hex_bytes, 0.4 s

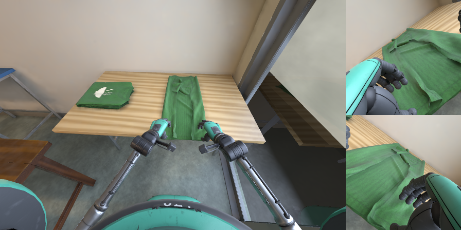R 149 519 330, -18 92 35, -12 -37 92, 44, tips 15 17 124, 21 76 125, 4 76 125, -13 76 121, -27 79 109. L -32 520 343, 21 92 33, -21 37 -90, 43, tips 15 -18 125, 21 -76 125, 4 -76 125, -13 -77 122, -28 -79 109. Base. Head 3 46. Camera 1378, 0 75 66, 100 0 0

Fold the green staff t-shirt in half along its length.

7EB7839358008008008BB8008008008008008008008008008008008008008008007EE89B93A8008008008C8800800800800800800800800800800800800800800800800800800800800
